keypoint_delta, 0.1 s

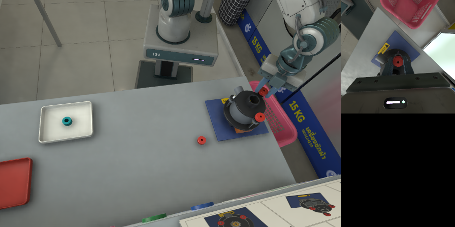R 363 507 364, 0 100 0, 85 0 -53, 27. Camera 1463, 10 88 46, 99 -11 0

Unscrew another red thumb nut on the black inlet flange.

R500500501520500475481500522
